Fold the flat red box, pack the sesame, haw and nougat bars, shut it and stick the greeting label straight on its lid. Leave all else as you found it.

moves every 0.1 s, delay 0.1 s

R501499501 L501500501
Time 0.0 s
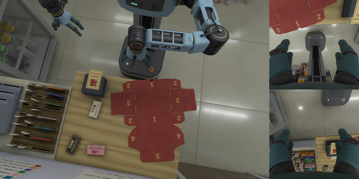C578 R413708376500600500597500476112t519434631i519566631m481566631r481434631e391664449 L499706332500600500403500524112t519566631i519434631m481434631r481566631e575664336

R501497501 L501497501
R501490501e500492499 L501490501e499491500
R501481501e500484499 L502480501e500482500
R502473502e499477499 L502473501e500475500
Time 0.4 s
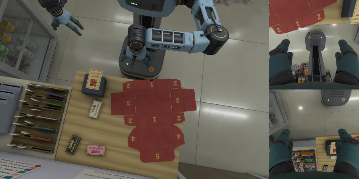C578 R412706376500600500597500476112t519434631i519566631m481566631r481434631e391663449 L499704332500600500403500524112t519566631i519434631m481434631r481566631e575663336

R502471502e499475499 L502471501e500473500
R502474501e499474499 L501475501e499475499
R501482501e500478500 L501483501e500481499
hold
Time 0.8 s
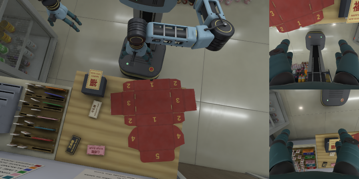C578 R413697376500600500597500476112t519434631i519566631m481566631r481434631e391655449 L499695332500600500403500524112t519566631i519434631m481434631r481566631e575654336

hold
hold
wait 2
B500501500
B501508502
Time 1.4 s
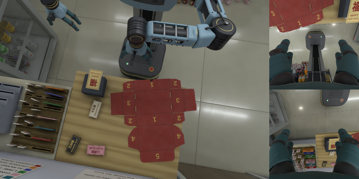C578 R413696376500600500597500476112t519434631i519566631m481566631r481434631e391651449 L499694332500600500403500524112t519566631i519434631m481434631r481566631e575652336

B502521505
R504499500 B503537509
B504550511
B504558514
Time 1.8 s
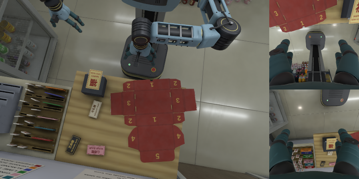C578 R419696373501600500597499477112t519434631i519566631m481566631r481434631e398651445 L506694330501600500403501523112t519566631i519434631m481434631r481566631e584652334

B504562514
B504561514
B504555513
B504545511
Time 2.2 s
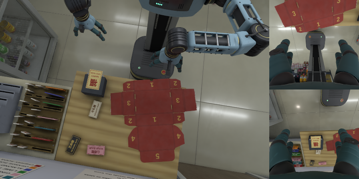C578 R450695360500600500598500482112t519434631i519566631m481566631r481434631e427651430 L540694321500600500402500519112t519566631i519434631m481434631r481566631e617651329

B503532508
B501516504
hold
hold
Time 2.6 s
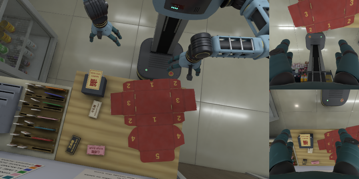C578 R463695354499600501599501484112t519434631i519566631m481566631r481434631e435651426 L553694317500600500401499517112t519566631i519434631m481434631r481566631e626651327

hold
hold
hold
hold
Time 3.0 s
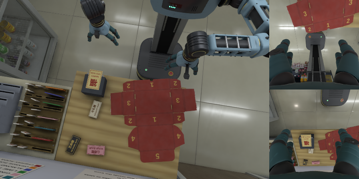C578 R460696356500600500599500483112t519434631i519566631m481566631r481434631e435651426 L550694318501600500401501517112t519566631i519434631m481434631r481566631e626651328

hold
hold
hold
L500500502500500501500
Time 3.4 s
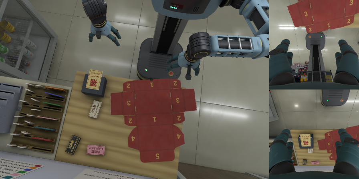C578 R462696355500600500599500484112t519434631i519566631m481566631r481434631e435651426 L551694318500600500401500517112t519566631i519434631m481434631r481566631e626651328

L498502503502499503500
L493505506505498506500
L484509510508496510500e499507498
L476511515512494514500e501509498
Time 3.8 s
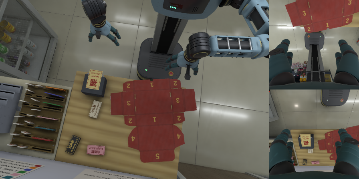C578 R462696355500600500599500484112t519434631i519566631m481566631r481434631e435651426 L550695319497600502401497516112t519566631i519434631m481434631r481566631e626652327

L468511519516490519500e502510498
L461509522520487523500e504513498
L456506523525483526500e506516498
L451500522529478529500e507519498
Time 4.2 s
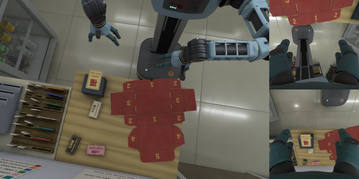C578 R461696355500600500599500483112t519434631i519566631m481566631r481434631e435651426 L539698325477596518403477504112t519566631i519434631m481434631r481566631e627656327

L448494517534473531500e508524498
L446487509538468532500e506526498
L448481495542463531500e507528499
L453479478545457530500e508530500
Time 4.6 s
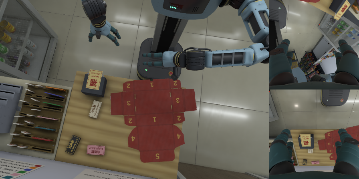C578 R461696355500600500599500484112t519434631i519566631m481566631r481434631e435651426 L518696331435566538425451457112t519566631i519434631m481434631r481566631e629665326

L462481458549451529500e511533502
L475490439551446527500e511533503
L491505422553442524500
L511525409554438520500
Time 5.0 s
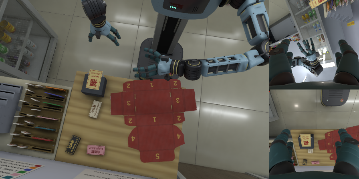C578 R461696355500600500599500483112t519434631i519566631m481566631r481434631e435651426 L505690320406526521471470409112t519566631i519434631m481434631r481566631e631672326

L532548403555434517500
L554569406557431514500
L574586416560428514500
L590592431566424519500e504535511
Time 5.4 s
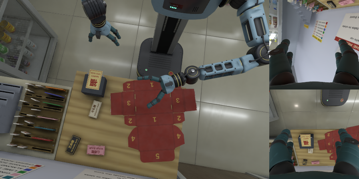C578 R461696355500600500599500484112t519434631i519566631m481566631r481434631e435651426 L511702286409512460542534416112t519566631i519434631m481434631r481566631e634682328

L593585450570420530500e499532510
L583566469568420541500e494526508
L563544485560424550500e490521505
L543526495551429553500e488518504
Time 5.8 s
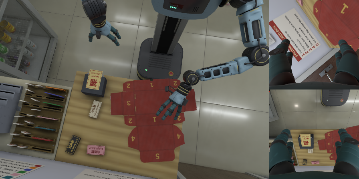C578 R462696355500600500599500484112t519434631i519566631m481566631r481434631e435651426 L542731265460545420554582519112t519566631i519434631m481434631r481566631e636693332

L529515501543434552500e487515503
L520509505538438548500e488513503
L514506509534443542500e489512503
L511505511532448537500e490510502
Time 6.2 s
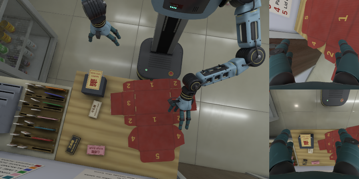C578 R461696355500600500599500484112t519434631i519566631m481566631r481434631e435651426 L555740264486575436454553572112t519566631i519434631m481434631r481566631e632700334

L507504513529453531500e491508502
L506503513526459526500
L504502513522465521500
L503501511518472516500
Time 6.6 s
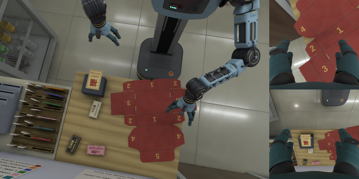C578 R461696355500600500599500484112t519434631i519566631m481566631r481434631e435651426 L557741268486588454412510547112t519566631i519434631m481434631r481566631e630702334

L503500509514478512500
L502500507510486508500
L501500505506492504500
hold
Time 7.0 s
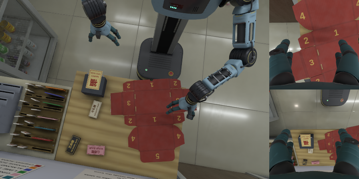C578 R461696355500600500599500484112t519434631i519566631m481566631r481434631e435651426 L558742272482593467403488520112t519566631i519434631m481434631r481566631e628705335

L501499501
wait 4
L502499501
hold
hold
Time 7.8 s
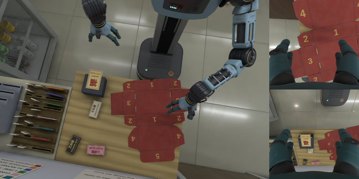C578 R461696355500600500599500484112t519434631i519566631m481566631r481434631e435651426 L558742272482593469402487517112t519566631i519434631m481434631r481566631e628705335

L502499501
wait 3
R504500500500499498500
R510502496498496492500
R521504489496491483500
R533504480492485473500
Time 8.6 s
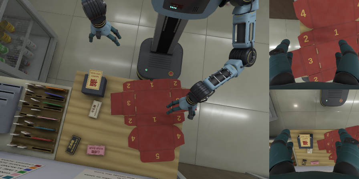C578 R463696355503600500599497485112t519434631i519566631m481566631r481434631e435652426 L558742272482593469402487517112t519566631i519434631m481434631r481566631e628705335

R545501470486481462500
R555493459479479453500
R560480447471480447500
R558466435463485443500
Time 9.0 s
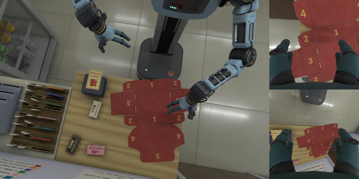C578 R480696343549586490587452512112t519434631i519566631m481566631r481434631e432663420 L558742272482593469402487517112t519566631i519434631m481434631r481566631e628705335

R549456423458493441500e497543464
R535453410455505443500e503544457
R519460397457519450500e508541450
R505479386464532460500e514538444
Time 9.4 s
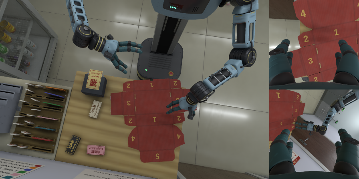C578 R496680316591525467539423550112t519434631i519566631m481566631r481434631e432679406 L558742272482593469402487517112t519566631i519434631m481434631r481566631e628705335

R497507379476542473500e520533440
R496540379490548489500e526526437
R498571387505549507500e531518437
R500591406518545522500
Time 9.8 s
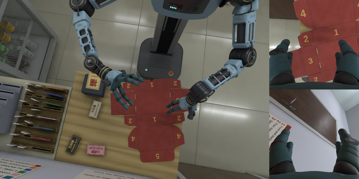C578 R495680279573485433537427557112t519434631i519566631m481566631r481434631e437687390 L558742272482593469402487517112t519566631i519434631m481434631r481566631e628705335

R501597432528537532500e533502448
R499590459534528535500e531496455
R498580485539519535500e527492464
R498567504540510532500e525490468
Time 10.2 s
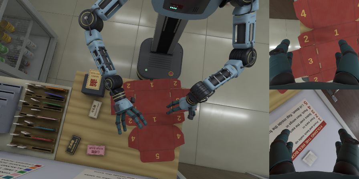C578 R494715249531528409579439508112t519434631i519566631m481566631r481434631e450688369 L558742272482593469402487517112t519566631i519434631m481434631r481566631e628705335

R499553517539504528500e522488474
R502540525536499523500e520488477
R504530528532496519500
R505521528527495515500
